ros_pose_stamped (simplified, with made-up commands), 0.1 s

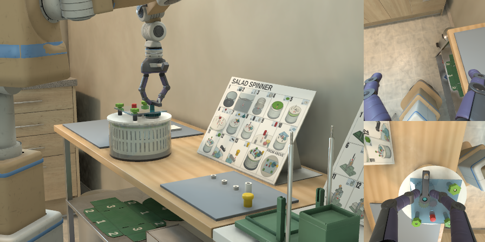R 423 -312 198, 0 1 -100, -78 62 1, 19, tips 0 -17 144, 0 19 146. L 419 272 251, 34 31 -89, 67 -74 0, 126, tips 0 95 133, 0 -94 134. Base. Camera -1197 -1069 500, 91 37 -21, 37 -93 -1
right_pose: {position: {x: 0.4226, y: -0.3116, z: 0.1978}, orientation: {x: 0.435, y: -0.900, z: -0.004, w: 0.001}}
right_gripper: {position: 0.0194}
right_thumb: {thumb_x: 0.0000, thumb_y: -0.0173, thumb_z: 0.1445}
right_index: {index_x: 0.0000, index_y: 0.0188, index_z: 0.1456}
left_pose: {position: {x: 0.4195, y: 0.2720, z: 0.2510}, orientation: {x: -0.907, y: -0.350, z: -0.219, w: 0.084}}
left_gripper: {position: 0.1261}
left_thumb: {thumb_x: 0.0000, thumb_y: 0.0949, thumb_z: 0.1326}
left_index: {index_x: 0.0000, index_y: -0.0936, index_z: 0.1338}
base: {forward: 0.0000, left: 0.0000, turn_left: 0.000}

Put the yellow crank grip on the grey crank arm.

right_pose: {position: {x: 0.4173, y: -0.3219, z: 0.2289}, orientation: {x: 0.418, y: -0.909, z: -0.005, w: 0.000}}
right_gripper: {position: 0.0363}
right_thumb: {thumb_x: 0.0000, thumb_y: -0.0288, thumb_z: 0.1460}
right_index: {index_x: 0.0000, index_y: 0.0287, index_z: 0.1466}
left_index: {index_x: 0.0000, index_y: -0.0946, index_z: 0.1331}
